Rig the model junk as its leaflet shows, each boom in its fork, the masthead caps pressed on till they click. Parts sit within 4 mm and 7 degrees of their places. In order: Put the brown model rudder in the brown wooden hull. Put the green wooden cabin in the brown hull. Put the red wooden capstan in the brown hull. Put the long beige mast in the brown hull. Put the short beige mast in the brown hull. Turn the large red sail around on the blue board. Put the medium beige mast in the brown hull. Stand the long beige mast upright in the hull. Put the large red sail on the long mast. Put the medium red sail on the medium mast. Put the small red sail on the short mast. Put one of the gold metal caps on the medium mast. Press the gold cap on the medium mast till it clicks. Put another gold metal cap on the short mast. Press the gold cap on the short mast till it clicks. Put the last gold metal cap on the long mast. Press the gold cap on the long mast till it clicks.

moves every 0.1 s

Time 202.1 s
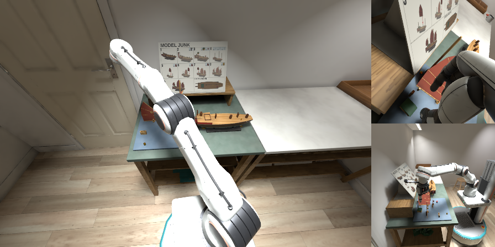C546 R451620426488599505598511515025t521534676i521599678m509561605r486557594l470556585e490563329 E492547

R487541507501509504500
R494540504501504502500
R499530501
R500520499500500501500
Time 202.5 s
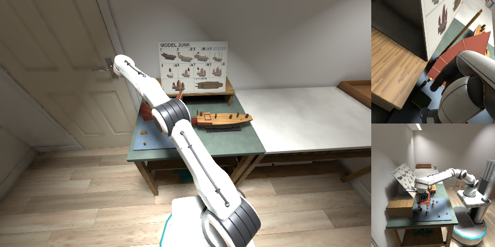C546 R448636427487599506599513509025t521534676i521599678m509561605r486557594l470556585e487570332 E492547

R501508499
hold
R502499499
hold
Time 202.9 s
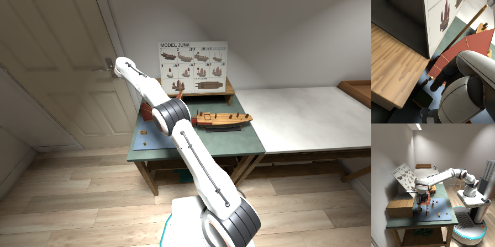C546 R449638427486599506599513509025t521534676i521599678m509561605r486557594l470556585e487569332 E492547

R501499499
R501499500
R502506501501501500500
R503513503
R503519502500501500500
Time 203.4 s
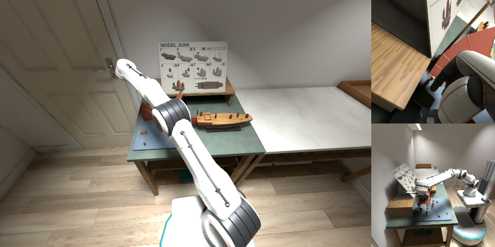C546 R449641428486599507599513508025t521534676i521599678m509561605r486557594l470556585e487570333 E492547

R502520500
R501516500
R501509499
R501504499
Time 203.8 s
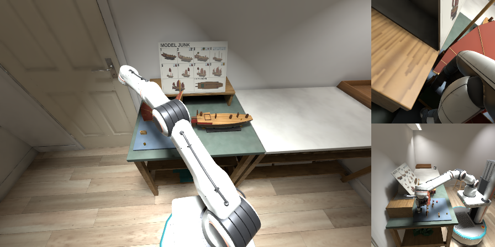C546 R449648429486599507599513507025t521534676i521599678m509561605r486557594l470556585e487571333 E492547

hold
hold
hold
R501499499t500504500i500494499
hold
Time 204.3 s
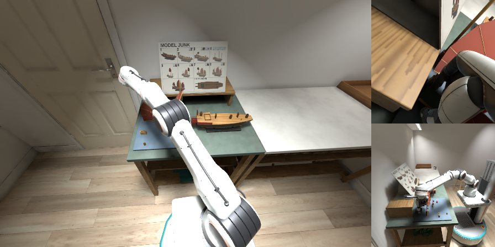C546 R449649429486599507599513507022t521535676i522597678m509561605r486557594l470556585e487571333 E492547

Rt500504501i500494500
Rt500503500i500496500
Rt500504500i500496500
Rt500505500i500495500
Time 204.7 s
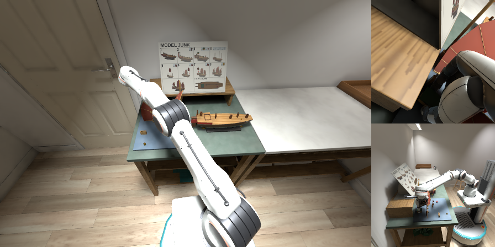C546 R449649429486599507599513507016t521539677i522592678m509561605r486557594l470556585e487571333 E492547

Rt500501500i500499500
Rt500504499i500495499m500501499r500500499l501500499
Rt501510497i501490497m500500496r500500496l501500496
Rt501515496i502486496m500499495
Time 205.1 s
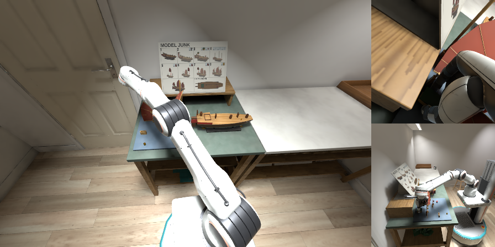C546 R449649429486599507599513507012t522542676i522589678m509562603r486557591l470556582e487571333 E492547

Rm500500495r500500496l501501496
Rt501513497i502487496m500500495r500500496l501501496
Rm500500495r500500496
Rm500500496r500501496l500501497
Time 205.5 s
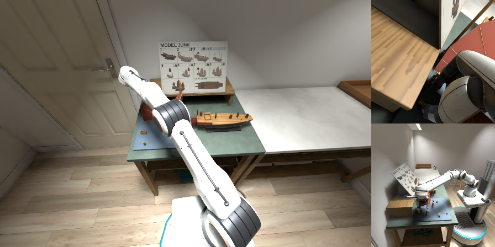C546 R449649429486599507599513507011t521543676i522589677m509561597r486557587l470557578e487571333 E492547

Rm500500496r500501496l500501497
R501494499m500500496r500501496l500501497
R501487499m500500496r500501496l500501497
R501482499
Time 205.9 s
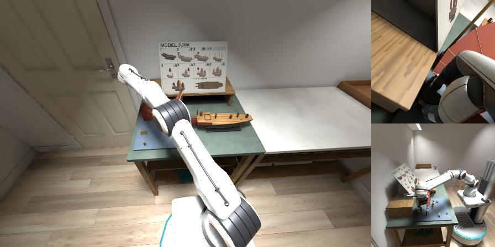C546 R449645429486599507599513507011t521543676i522589677m509562592r486558582l469558574e487571333 E492547

R501482499m500501497r499502498l500501498
R501487499
R501494499m500502498r499502499
hold
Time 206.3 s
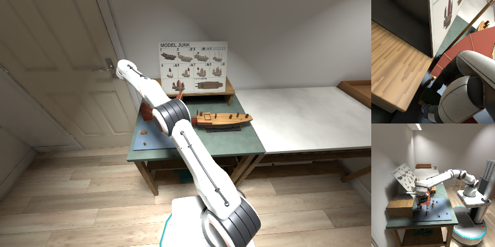C546 R449641429486599507599513507012t521543676i522589677m509563589r485560580l469559573e487571333 E492547

hold
hold
Rr500501499l501499502
hold
hold
Rl501499501
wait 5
R502490499
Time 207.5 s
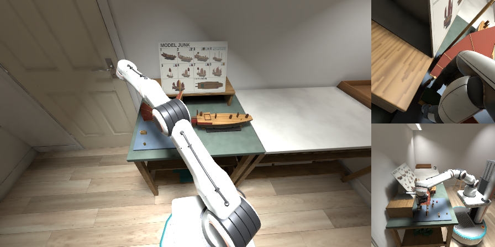C546 R449641429486599507599513507012t521543676i522589677m509564589r486561580l469558574e487571333 E492547

R502479498
R505465497
R509458496
R518455493500500499500
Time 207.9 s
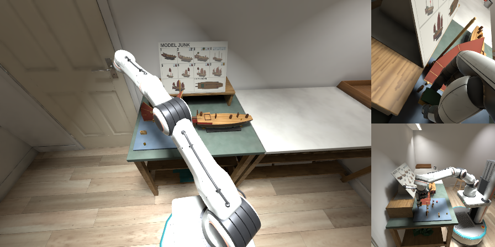C546 R451628428486599507599513507012t521543676i522589677m509564589r486561580l469558574e488568332 E492547

R527457489500500498500
R535462485500499498500
R540465484499499497500
R542467483499500497500
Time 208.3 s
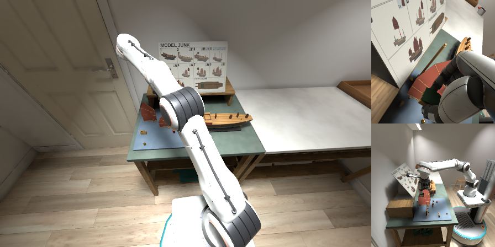C546 R464611423489599507599511508012t521543676i522589677m509564589r486561580l469558574e497553324 E492547

R541469483499500497500
R542469483499500497500
R542469483499500497500
R542470483500500497500
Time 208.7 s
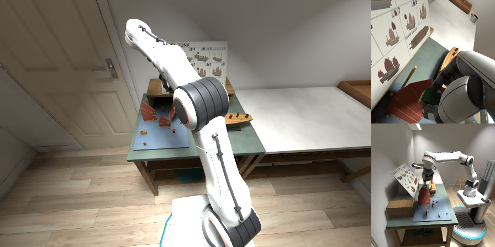C546 R482597416491599507599508509012t521543676i522589677m509564589r486561580l469558574e508541314 E492547

R541469483500500496500
R541469483499500496500
R542469483499500496500
R543469483
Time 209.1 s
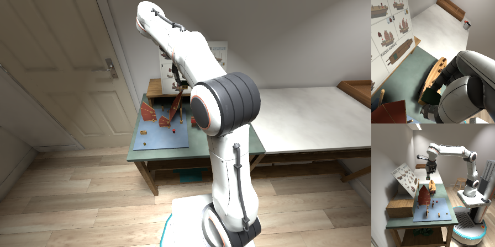C546 R500584409495600507599504510012t521543676i522589677m509564589r486561580l469558574e516534304 E492547

R542468483499501497500
R542469483499500496500
R542472483
R543485482500500497500
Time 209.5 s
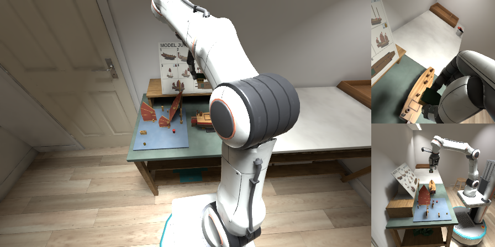C546 R518571401498600507600501510012t521543676i522589677m509564589r486561580l469558574e523530294 E492547

R542501484500500496500
R530522489
R515537494
R505542498
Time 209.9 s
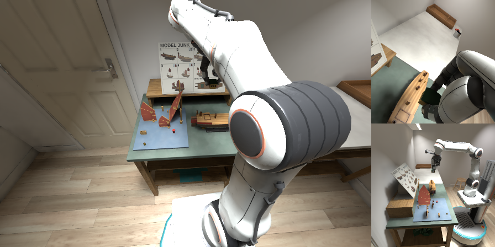C545 R530579397501600507599499510012t521543676i522589677m509564589r486561580l469558574e528527285 E492547

R501539500
R500538500
R501537500
R501537499
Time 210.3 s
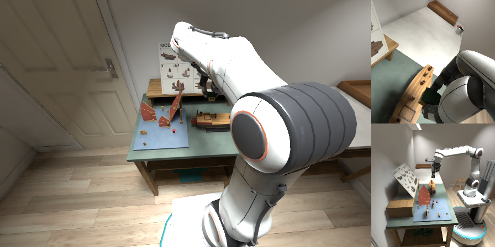C546 R531596397501600507599498510012t521543676i522589677m509564589r486561580l469558574e528527285 E492547

R500537499
R500536500
R500536500
R501536500
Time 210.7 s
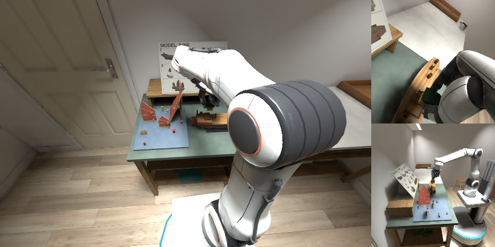C546 R531613397502600507599498510012t521543676i522589677m509564589r486561580l469558574e527528287 E492547

R501535499
R501528499
R500519499500500500500
R500509499
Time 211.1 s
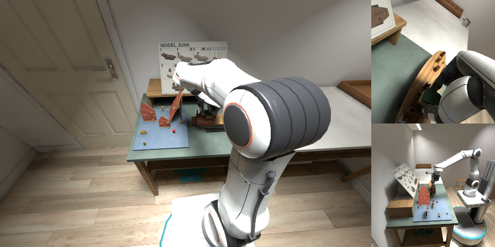C546 R531625397502600507599498510012t521543676i522589677m509564589r486561580l469558574e526528290 E492547

hold
hold
R501500503501500500500
R500502505
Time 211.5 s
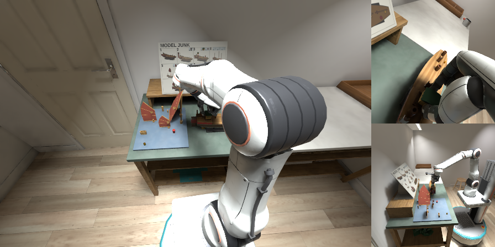C546 R531627398502600507599498510012t521543676i522589677m509564589r486561580l469558574e526529291 E492547

R500502503501500500500
hold
hold
R501501500
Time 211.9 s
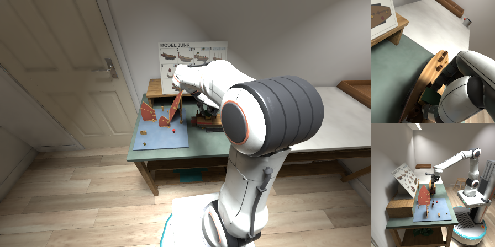C546 R531627398502600508599498510012t521543676i522589677m509564589r486561580l469558574e526529291 E492547

R501504500
R500505499
R500503499
hold
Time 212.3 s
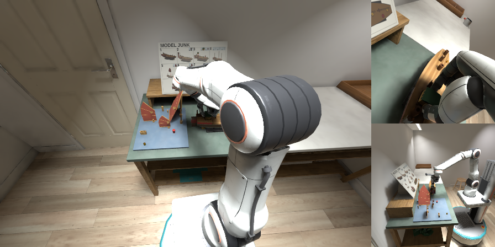C546 R531629398502600508599497510012t521543676i522588677m509564589r486561580l469558574e526529292 E492547

R501501500
hold
hold
R500497499
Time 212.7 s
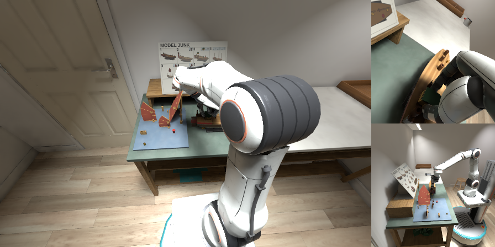C546 R531629398502600508599497510012t521542676i522588677m509564589r486561580l469558574e526529292 E492547

R500494499
R501494499
R501497499
hold
hold
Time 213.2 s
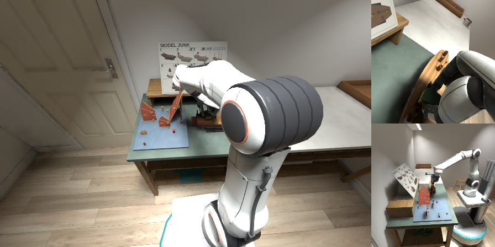C546 R531627398502600508599498510012t521542676i522588677m509564589r486561580l469558574e526529292 E492547

R500499500499500500500
R500500500498500500500
R501500500497501500500
R501500500497501500500
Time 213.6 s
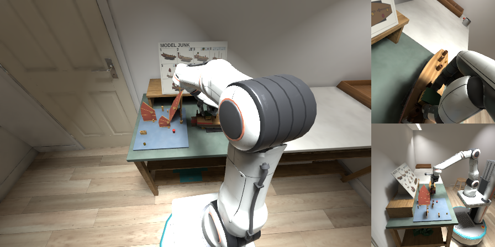C546 R531628398502600504600498509012t521542676i522588677m509564589r486561580l469558574e526529293 E492547

R501501500
R500502500
R500503499
R500503499
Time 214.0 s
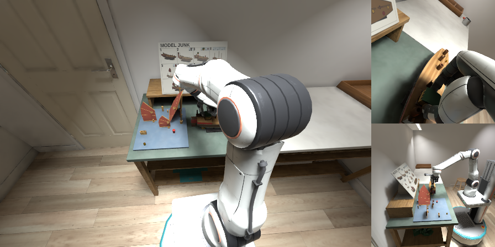C546 R531629398502600504600498509012t521542676i522588677m509564589r486561580l469558574e525530295 E492547

hold
hold
hold
R501497500
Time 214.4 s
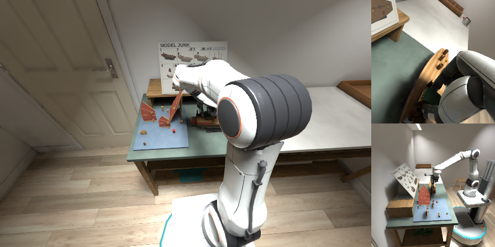C546 R531629398502600504600498509012t521542676i522588677m509564589r486561580l469558574e525530295 E492547

R501494499
hold
hold
R500499500
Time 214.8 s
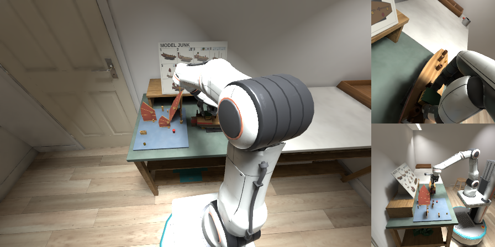C546 R531628398502600504600498509012t521542676i522588677m509564589r486561580l469558574e525529294 E492547

hold
R501499499499500500500
R501501499
R501502500499500500500
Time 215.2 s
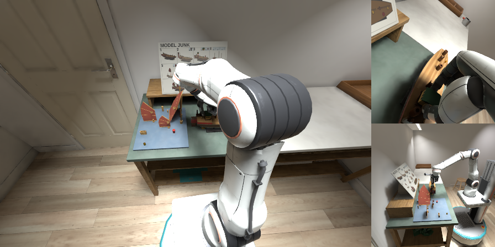C546 R531628398502600503600498509012t521542676i522588677m509564589r486561580l469558574e525530295 E492547

R500503500
R500504500
hold
hold
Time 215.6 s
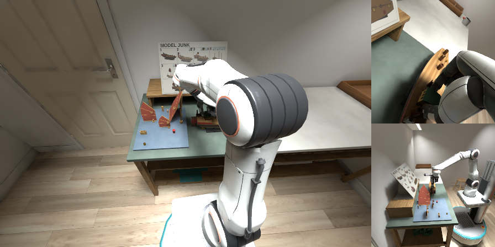C546 R531629399502600502600498509012t521542676i522588677m509564589r486561580l469558574e525530296 E492547

hold
R501497499
R501494499
hold
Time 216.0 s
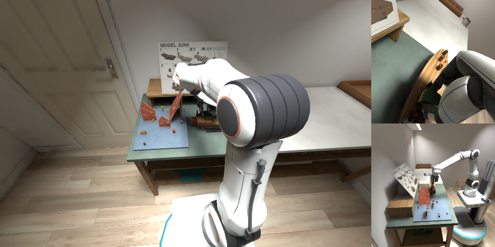C546 R531628398502600502600498509012t521542676i522588677m509564589r486561580l469558574e525530295 E492547

R500497499
R500499499
hold
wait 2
R501499500498500500500
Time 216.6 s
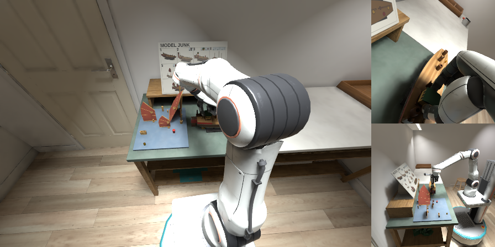C546 R531628398502600502600498509012t521542676i522588677m509564589r486561580l469558574e525530295 E492547

R501499500497500500500
R501500500497500500500
R500500500497500500500
R500500500
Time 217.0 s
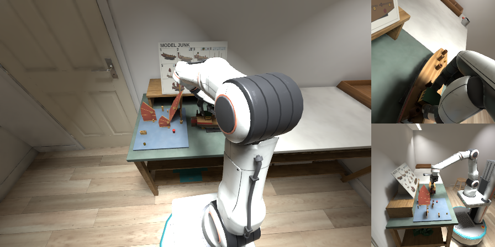C546 R531628398502600497600498509012t521542676i522588677m509564589r486561580l469558574e525531298 E492547

R501501500499500500500
R501503499
R500504499
hold
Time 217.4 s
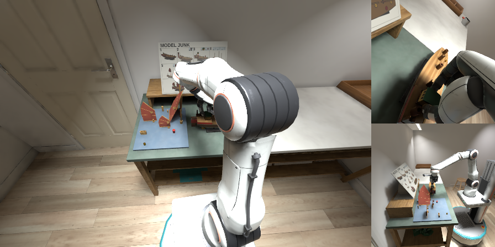C546 R531629398502600496600498509012t521542676i522588677m509564589r486561580l469558574e524531299 E492547

hold
hold
R501497500
R501494500
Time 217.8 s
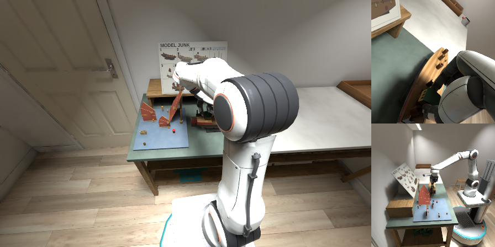C546 R531629399502600496600498509012t521542676i522588677m509564589r486561580l469558574e524531298 E492547

R501495499
hold
hold
hold
R500500499499500500500
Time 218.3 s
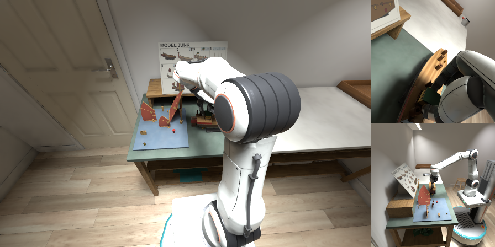C546 R531628398502600496600498509012t521542676i522588677m509564589r486561580l469558574e525531298 E492547

R500502500498500500500
R500504500
R501504499
hold
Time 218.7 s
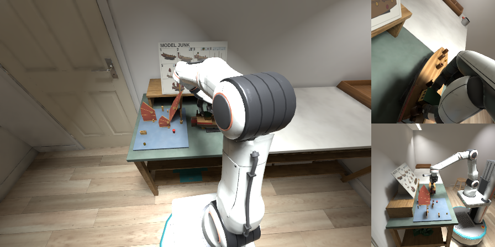C546 R531629398502600494600498509012t521542676i522588677m509564589r486561580l469558574e524531299 E492547

hold
R500502500
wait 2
R501502499t501510498i501491498l500499501
Rt500503499i500497499
Rt500499500i500501500l500501500
Rt500499500i500501500l501501500
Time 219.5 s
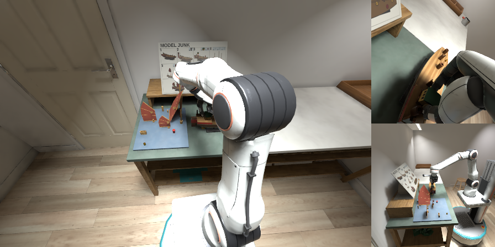C546 R531629399502600495600498509014t521542676i522589677m509564589r486561580l469557575e524531300 E492547

Rt500498500i500502500
Rt500497500i500502500
hold
Rt500496500
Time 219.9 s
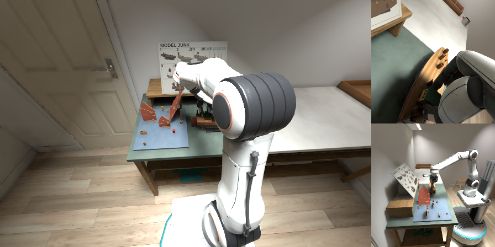C546 R531630398502600495600498509015t521541676i522592677m509564589r486561580l469558574e524531300 E492547

hold
Rt500495501
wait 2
Rt500493501i500501500
Rt500492501
Rt500491501
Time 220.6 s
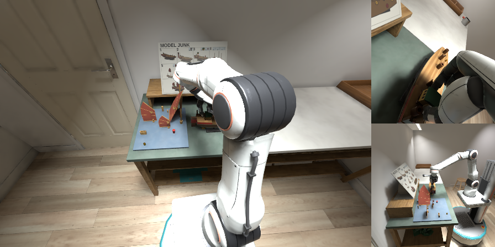C546 R531630398502600494600498509017t521540675i522593677m509564589r486561580l469558574e524531300 E492547

hold
Rt499491502
Rt499490502
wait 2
Rt499489502
hold
